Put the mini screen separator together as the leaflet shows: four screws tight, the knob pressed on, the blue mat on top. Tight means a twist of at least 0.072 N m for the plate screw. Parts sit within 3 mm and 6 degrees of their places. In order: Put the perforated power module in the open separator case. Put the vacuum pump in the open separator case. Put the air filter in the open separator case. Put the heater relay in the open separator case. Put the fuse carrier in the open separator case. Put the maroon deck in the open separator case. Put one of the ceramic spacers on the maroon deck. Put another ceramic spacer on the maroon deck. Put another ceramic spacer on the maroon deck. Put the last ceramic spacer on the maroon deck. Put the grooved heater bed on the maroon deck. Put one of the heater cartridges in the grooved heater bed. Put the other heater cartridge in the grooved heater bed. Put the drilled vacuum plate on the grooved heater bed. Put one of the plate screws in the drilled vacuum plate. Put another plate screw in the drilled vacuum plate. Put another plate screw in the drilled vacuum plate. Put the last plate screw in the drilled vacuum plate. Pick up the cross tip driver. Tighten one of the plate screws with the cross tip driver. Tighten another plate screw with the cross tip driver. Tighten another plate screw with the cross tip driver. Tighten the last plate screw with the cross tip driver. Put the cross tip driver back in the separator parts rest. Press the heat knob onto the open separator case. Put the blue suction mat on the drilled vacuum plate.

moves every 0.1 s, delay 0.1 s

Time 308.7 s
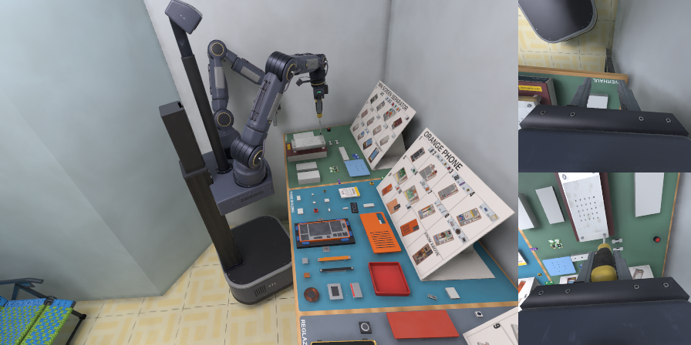C534 R552633554500600500493500600029e509557491 L495660601500600500505500600044e436549603

R499499499500441500500
R499500499500440500500
R499500499500440500500
R499499499500439500500e513509492
R499499499500440500500
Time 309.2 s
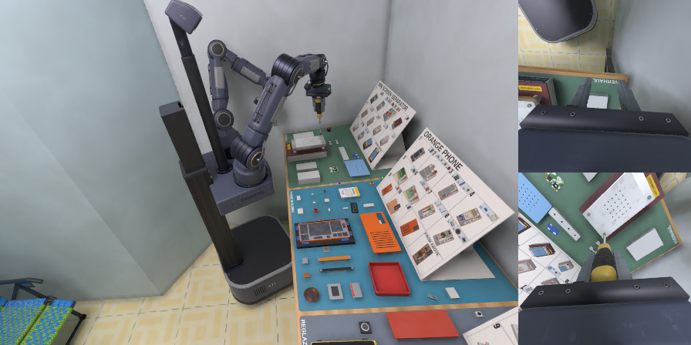C534 R552633554500600500409500543029e514560487 L495660601500600500505500600044e436549603

R499499499500439500500
R499499499500441500500
R499499499500439500500
R499500499500441500500
R499500499500441500500
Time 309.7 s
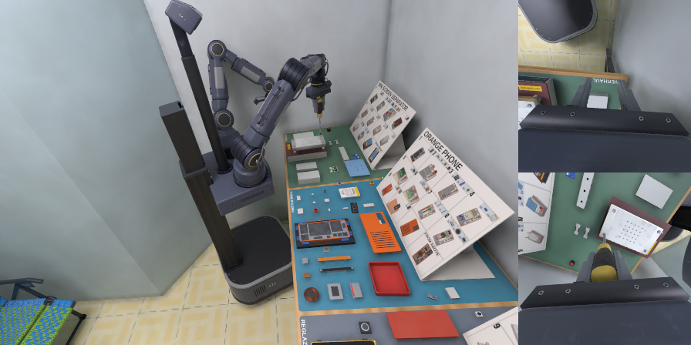C534 R552633554500600500420500440029e519564484 L495660601500600500505500600044e436549603

R499499499500441500500
R500499499501444500500
R499503499501464500500
R499506499500489500500
R499505500500521500500e501501502
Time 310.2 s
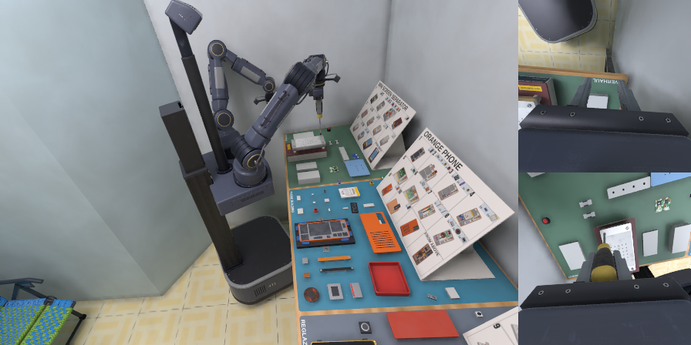C534 R552634554500600500481500402029e522566482 L495660601500600500505500600044e436549603

R499502500500545500500
R499502500500558500500
R499502500500561500500
R499502499500562500500
R499502499500561500500
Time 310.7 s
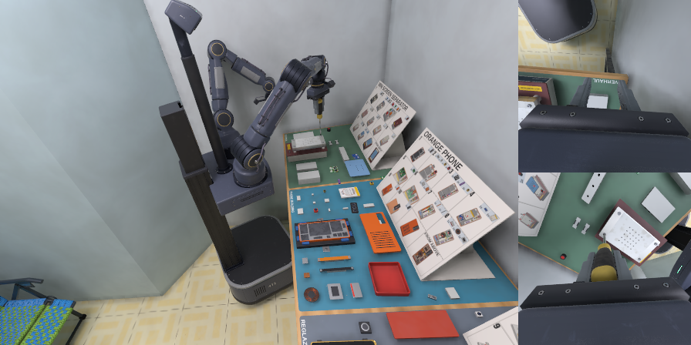C534 R552634554500600500415500448029e520564484 L495660601500600500505500600044e436549603

R499502499500561500500
R499502499500561500500
R499502499500561500500
R499502499500561500500
R499502499500561500500
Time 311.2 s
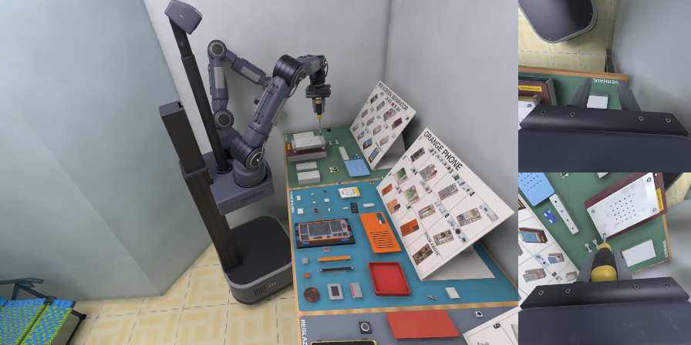C534 R552634554500600500419500558029e513559488 L495660601500600500505500600044e436549603

R499502499500562501500e494497508
R500502499500562501500
R499502499500561501500
R499502499500561500500
R498502499500561500500
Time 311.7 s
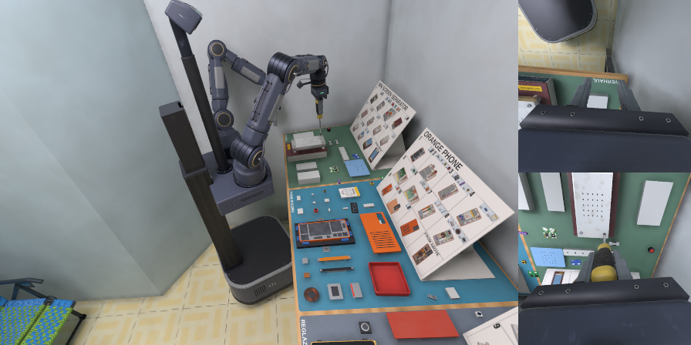C534 R552634554500600500513500599029e508557492 L495660601500600500505500600044e436549603

R499502499500561500500
R499502499500562500500
R499502499500561500500
R499502499500561500500
R499502499500561500500
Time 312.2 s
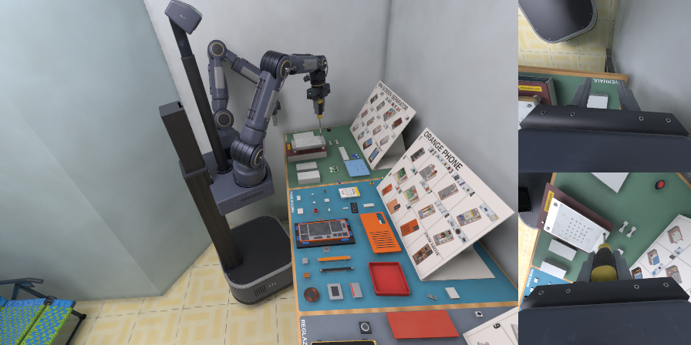C534 R552634554500600500593500536029e503555497 L495660601500600500505500600044e436549603

R498502499500557500500
R498502499500538500500
hold
hold
hold
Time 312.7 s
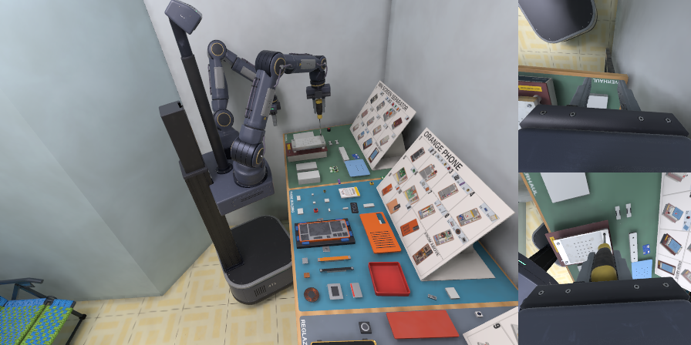C534 R552634554500600500599500483029e499554500 L495660601500600500505500600044e436549603

R499498499501501500500
R499495499501497500500
R499494499500477500500
R500497500500455500500e512503491
R500499500500444500500
R500499499500440501500
